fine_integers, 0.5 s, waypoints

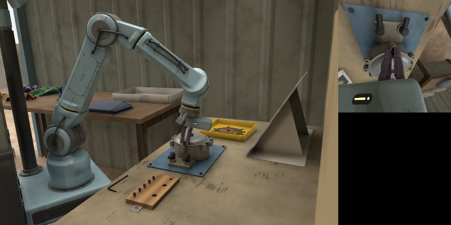R 386 -274 92, -17 14 -98, -75 62 22, 7. Base. Camera -103 -985 405, 51 83 -24, 85 -53 -4
38636,-27361,9214,12890,-27386,-3004,672,0,0,0

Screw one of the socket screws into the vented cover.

38127,-27042,8814,13382,-28399,43,0,13,2,4
